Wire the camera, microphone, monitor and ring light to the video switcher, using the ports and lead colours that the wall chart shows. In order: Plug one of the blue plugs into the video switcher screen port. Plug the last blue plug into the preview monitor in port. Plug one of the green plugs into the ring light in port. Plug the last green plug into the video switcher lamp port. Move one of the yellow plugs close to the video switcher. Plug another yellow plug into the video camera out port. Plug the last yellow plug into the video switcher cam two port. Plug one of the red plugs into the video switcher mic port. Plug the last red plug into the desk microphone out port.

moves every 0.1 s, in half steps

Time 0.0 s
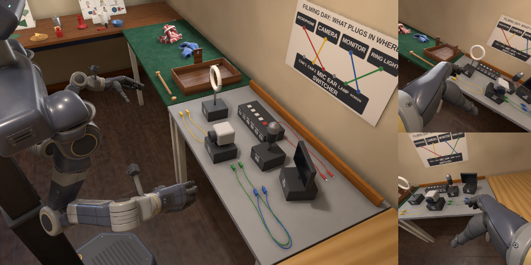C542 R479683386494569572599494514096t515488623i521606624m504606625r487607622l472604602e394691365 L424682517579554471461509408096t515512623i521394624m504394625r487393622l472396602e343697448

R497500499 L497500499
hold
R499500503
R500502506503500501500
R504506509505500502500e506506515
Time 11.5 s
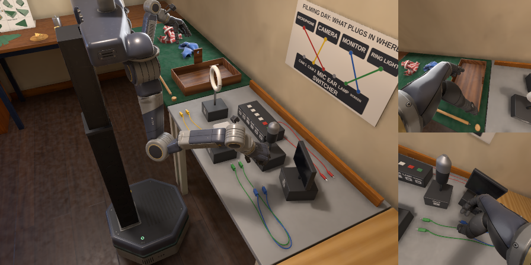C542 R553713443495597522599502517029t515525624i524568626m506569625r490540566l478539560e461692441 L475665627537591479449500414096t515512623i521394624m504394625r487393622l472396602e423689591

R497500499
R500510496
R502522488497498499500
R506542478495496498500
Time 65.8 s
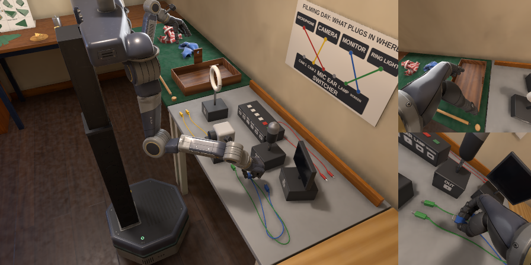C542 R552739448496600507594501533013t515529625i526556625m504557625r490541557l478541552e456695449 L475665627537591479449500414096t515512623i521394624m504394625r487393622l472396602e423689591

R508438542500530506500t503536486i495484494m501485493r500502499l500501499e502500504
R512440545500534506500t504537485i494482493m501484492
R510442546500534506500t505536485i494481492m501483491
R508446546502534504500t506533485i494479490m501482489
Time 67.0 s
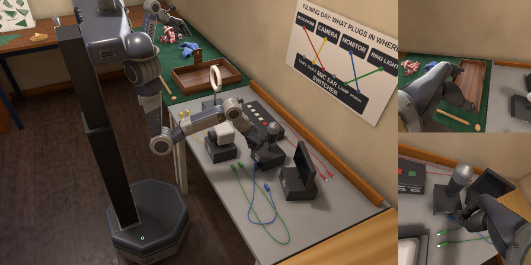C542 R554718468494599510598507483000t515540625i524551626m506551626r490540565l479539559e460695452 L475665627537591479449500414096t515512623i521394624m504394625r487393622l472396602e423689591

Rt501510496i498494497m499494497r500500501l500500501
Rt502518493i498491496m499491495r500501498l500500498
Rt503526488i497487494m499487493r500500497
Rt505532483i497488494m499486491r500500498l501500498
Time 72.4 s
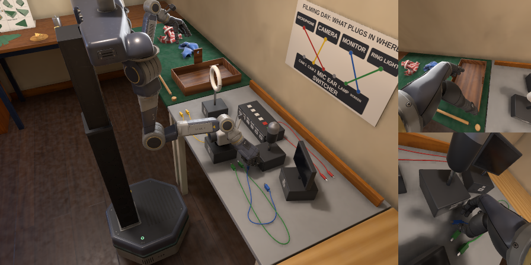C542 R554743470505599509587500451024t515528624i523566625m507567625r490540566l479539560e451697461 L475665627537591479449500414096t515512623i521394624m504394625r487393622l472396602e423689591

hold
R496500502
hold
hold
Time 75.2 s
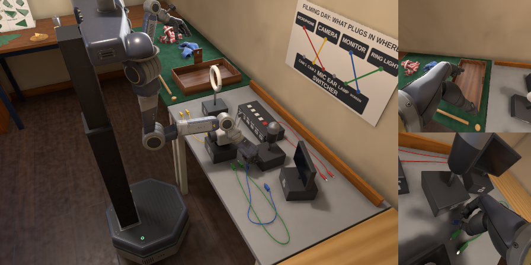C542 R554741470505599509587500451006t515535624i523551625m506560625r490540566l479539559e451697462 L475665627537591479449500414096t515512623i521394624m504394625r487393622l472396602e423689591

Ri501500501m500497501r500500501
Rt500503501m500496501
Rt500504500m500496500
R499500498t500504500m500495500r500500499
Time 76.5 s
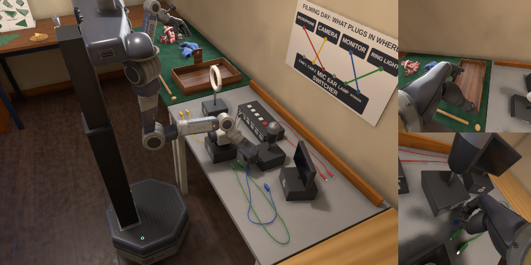C542 R554742470505599509587500451013t515533624i524560626m506561625r490540565l479539559e451697462 L475665627537591479449500414096t515512623i521394624m504394625r487393622l472396602e423689591

Rt500494500m500505500
hold
hold
R499504498
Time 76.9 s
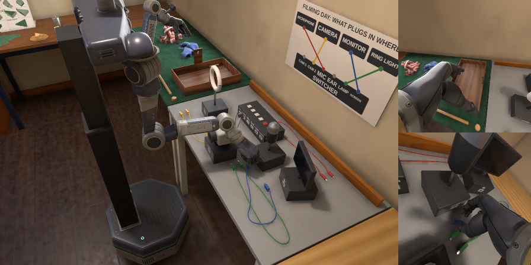C542 R554742470505599509587500451024t515528624i524566626m507566625r490540566l479539559e450697462 L475665627537591479449500414096t515512623i521394624m504394625r487393622l472396602e423689591

R497514499
R497522499
R497528499
R497530499500502500500
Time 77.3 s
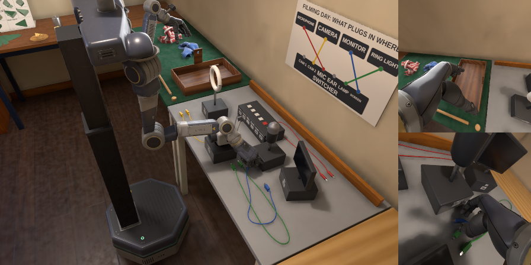C542 R553747470505599509587500451024t515528624i524566626m507566625r490540566l479539559e450697462 L475665627537591479449500414096t515512623i521394624m504394625r487393622l472396602e423689591

R497526499
R497516499
R497506499
hold
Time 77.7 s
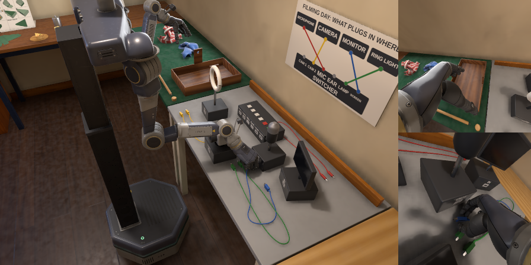C542 R553751470505599509587500450024t515528624i524566626m507566625r490540566l479539559e450697462 L475665627537591479449500414096t515512623i521394624m504394625r487393622l472396602e423689591

hold
hold
Rt500504500i500495500m500496500
Rt500505500m500495500
Rt500505500i500494500m500495500
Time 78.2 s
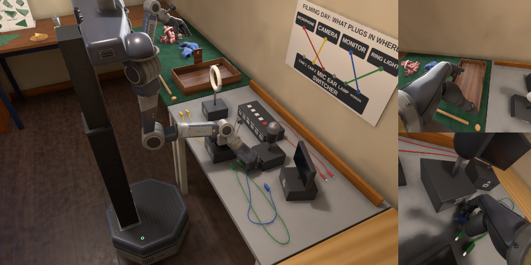C542 R553750470505599509587500450018t515530624i524563626m507563625r490540566l479539559e450697462 L475665627537591479449500414096t515512623i521394624m504394625r487393622l472396602e423689591

Rt500504500i500494500m500495500
Rt500501500i500494500m499500500
Rt500499500i500494500m500501500
Ri500494500
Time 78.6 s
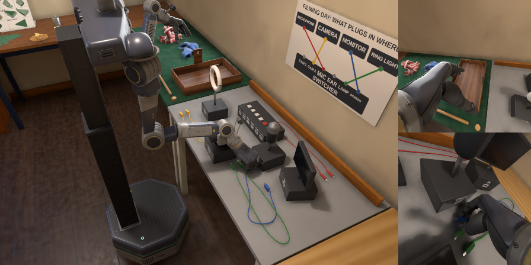C542 R553750470505599509587500450012t515532624i524556626m506562625r490540566l479539559e450697462 L475665627537591479449500414096t515512623i521394624m504394625r487393622l472396602e423689591

Rt500507498i499496498m500496498
Rt502524492i497490495m499488495r500500497l500500498
Rt505537483i496484492m499482492
Rt506538480i496481490m499482491r500500497l500500497
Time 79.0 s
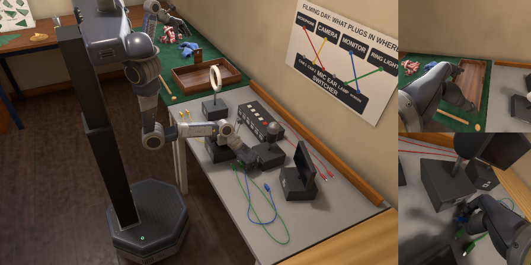C542 R553750470505599509587500450006t515535624i523554625m506559624r490540564l479539558e450697462 L475665627537591479449500414096t515512623i521394624m504394625r487393622l472396602e423689591

Ri495479489m499482491r500500497
Rl501501498
R499494498r500500497l501501498
R498482501m498481490r500500497l500501498
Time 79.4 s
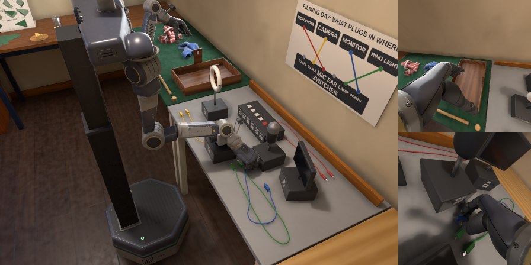C542 R553750470505599509587500450005t515536623i525554625m507559625r491540561l479540555e450697462 L475665627537591479449500414096t515512623i521394624m504394625r487393622l472396602e423689591

R498470501
R498458505499504503500r499501497l500500498
R496446512498508505500e525498481
R495436519497512508500l500501498e539496473
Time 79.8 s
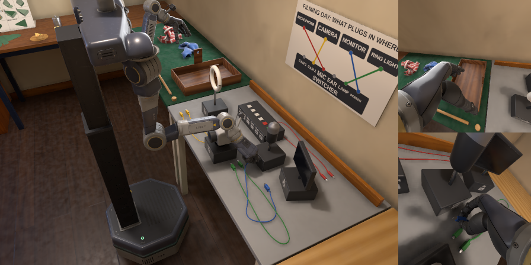C542 R553741472503600508585501448005t515536623i525554625m510558624r490541558l479541553e452697460 L475665627537591479449500414096t515512623i521394624m504394625r487393622l472396602e423689591

R495430524498516512500e558492472
R495432536498520512500r500501499e574488474
R497440546498522512500
R499458556499524507500
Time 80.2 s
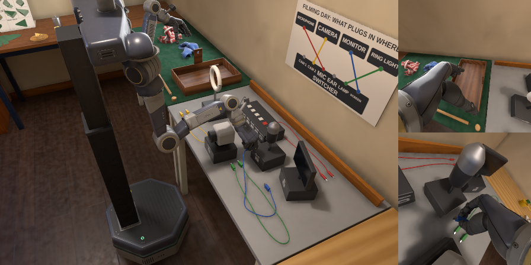C542 R552727479497600507577507436005t515536623i525554625m510558624r490542557l478542552e466695455 L475665627537591479449500414096t515512623i521394624m504394625r487393622l472396602e423689591

R502476564499524503500i494480490r500502499l500500499
R503496572500524500500
R504512574498522496500
R503528572500520494500
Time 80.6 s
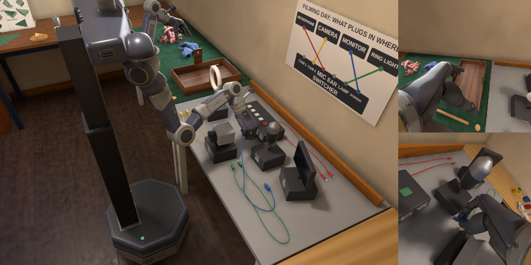C542 R553726495498600506564506423005t515536623i525554625m510558624r490543556l478542551e480691460 L475665627537591479449500414096t515512623i521394624m504394625r487393622l472396602e423689591

R501540566500520494500
R499548561500518494500t507536480m495481489
R497554555499516492500
R495558545500512494500
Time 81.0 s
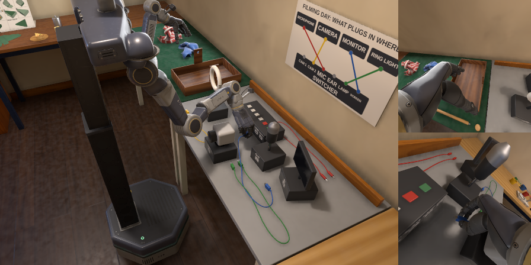C542 R554737508504600504553501415005t515536623i525554625m505557624r490543556l478542551e486688469 L475665627537591479449500414096t515512623i521394624m504394625r487393622l472396602e423689591

R495556536502510495500m500484491
R496548523500506496500
R498538512501504497500t504535481m503486493e511490515
R499528503t502536480i494479490m504486493
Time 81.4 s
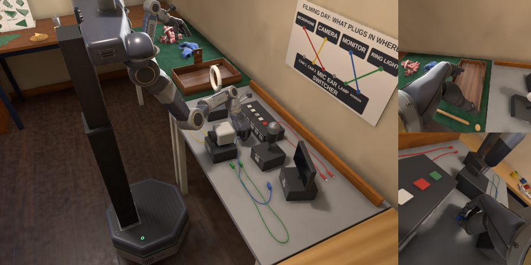C542 R554748515507600504548500412002t519538623i525554626m502555623r490543556l478542551e488686475 L475665627537591479449500414096t515512623i521394624m504394625r487393622l472396602e423689591

R499518498500500500500
R497508499t499532484i494481491m498486493
Rt497526488i496484493m497490495
hold
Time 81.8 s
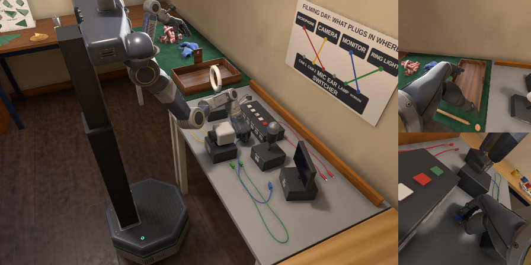C542 R554750515507600504548500412002t522537623i526554626m504554623r490543556l478542551e488686476 L475665627537591479449500414096t515512623i521394624m504394625r487393622l472396602e423689590

Rt497528488i494483493m501490495
hold
Rt497525489i495484493m500491495r500500501l500500501
Rt497516494i494494497m500497498r500498504
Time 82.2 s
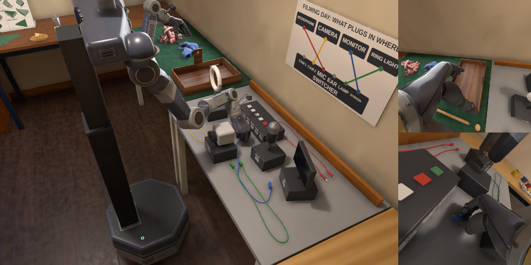C542 R553750515507600504548500412004t520535624i528553626m506555624r490543556l478542551e488686476 L475665627537591479449500414096t515512623i521394624m504394625r487393622l472396602e423689590

Rt496501499i496505500m500505501r500497508l501498504
Rt495494500i498511500m500508501r500498505l501498507
Rt495493500m500508501
Rt498493501i499506499r500500502
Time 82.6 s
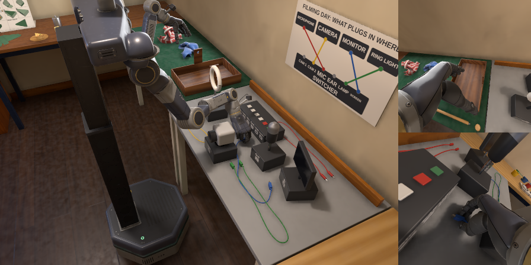C542 R553750515507600504548500412016t515532624i524563626m506563625r490541562l479539557e488686476 L475665627537591479449500414096t515512623i521394624m504394625r487393622l472396602e423689590

Rt500498500i500501499m500502500l500500502
Rm500499500r500500502
R499494498i500499500r500500502
R499484498
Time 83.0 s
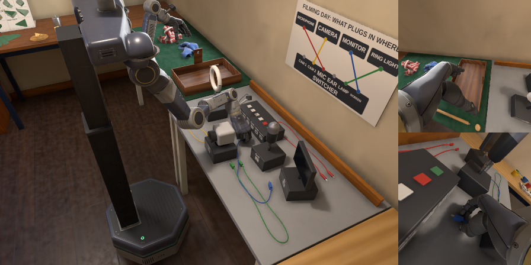C542 R554750515507600504548500412019t515530624i524564625m506564625r490541565l478539559e488686476 L475665627537591479449500414096t515512623i521394624m504394625r487393622l472396602e423689590

R499476498
R499472498r500500501
R499476498
R499486498
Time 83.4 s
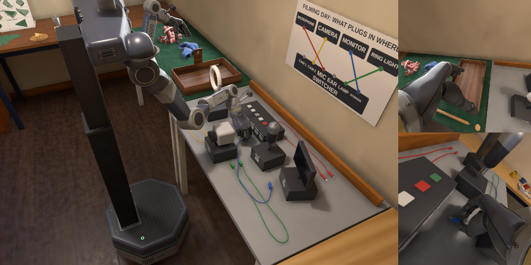C542 R554745515507600504548500412019t515530624i524564625m506564625r490540566l478539559e488686475 L475665627537591479449500414096t515512623i521394624m504394625r487393622l472396602e423689590

hold
hold
R506500493506494504500
R513502488514486507500
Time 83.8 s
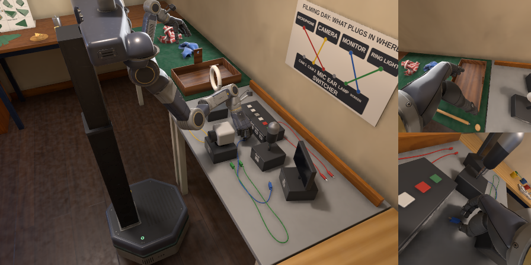C542 R554744514506600506549502413019t515530624i524564625m506564625r490540566l478539559e488686474 L475665627537591479449500414096t515512623i521394624m504394625r487393622l472396602e423689590

R517502484518482512500
R521502483519480514500
R522502485519482514500
R517502489515484511500
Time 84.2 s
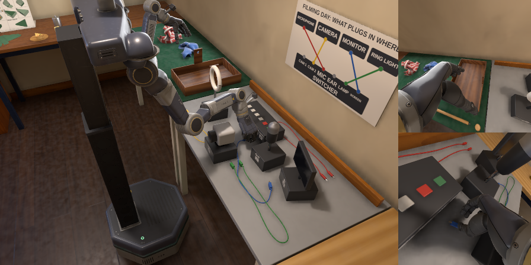C542 R558745512494598520560519422019t515530624i524564625m506564625r490540566l478539559e487687468 L475665627537591479449500414096t515512623i521394624m504394625r487393622l472396602e423689590

R509504494
R501508497503498501500
R497512499
R497512499
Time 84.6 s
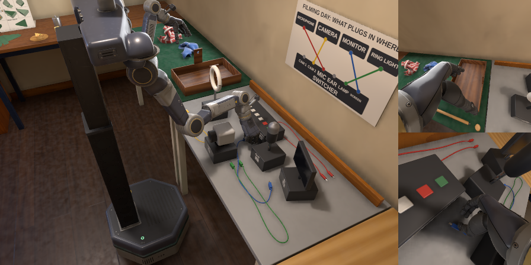C542 R559747511491597523562523425019t515530624i524564625m506564625r490540566l478539559e487687467 L475665627537591479449500414096t515512623i521394624m504394625r487393622l472396602e423689590

R496506502500500500500
R493500503501500502500
R491498506t500500501
R492498507
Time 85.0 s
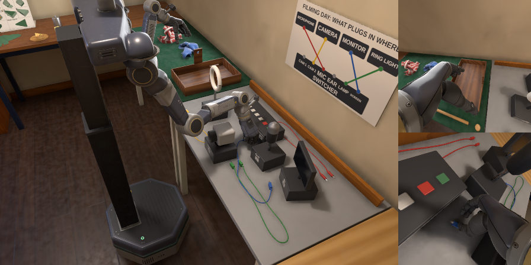C542 R558748512490597523562524426019t515530624i524564625m506564625r490540566l478539559e487687468 L475665627537591479449500414096t515512623i521394624m504394625r487393622l472396602e423689590

R490498508
R490500508
R490502508
R490504508
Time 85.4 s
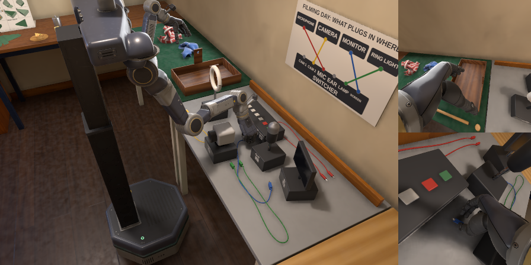C542 R557748514490597523562524425019t515530625i524564625m506564625r490540566l478539559e487687469 L475665627537591479449500414096t515512623i521394624m504394625r487393622l472396602e423689590

R492506507
R491506506
R493506505t500500499
R493506505499500498500
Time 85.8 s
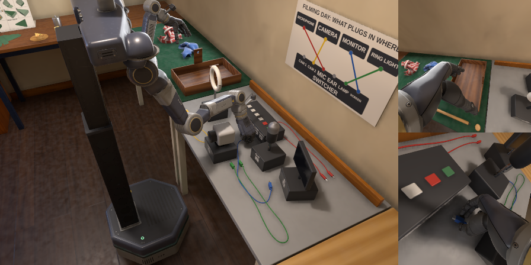C542 R555749516490597523562524425019t515529625i524564625m506564625r490540566l478539559e487687470 L475665627537591479449500414096t515512623i521394624m504394625r487393622l472396602e423689590

R496502502
R497500499
hold
hold
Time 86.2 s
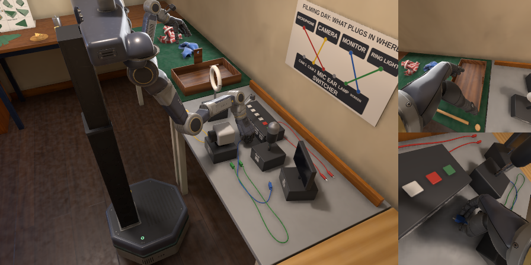C542 R555750517491597523562523425020t515529624i524564625m506564625r490540566l478539559e486688470 L475665627537591479449500414096t515512623i521394624m504394625r487393622l472396602e423689590

R496500502493494492500t500505499i500498499m500498499r500500499
R494502507483490485500t501509498i499496499m500496498r500500497l501500497
R490504508478494483500t501510497i499496499m500495498
R490504508476500479500t501509498r500500497
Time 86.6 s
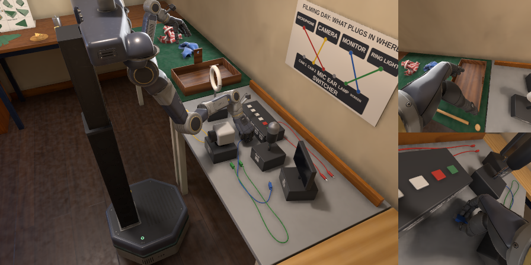C542 R554750517499599512567510427016t515532623i523562625m506563624r490540564l479539557e486688471 L475665627537591479449500414096t515512623i521394624m504394625r487393622l472396602e423689590

R492504507475502476500r500500497l501500498
R491504506476502478500t500507498l501500498e511492526
R494504502485502485500t500506498m500496499r500500497l500500498e511492517
Rt500505499i500498500m500497500r500500497l500500498
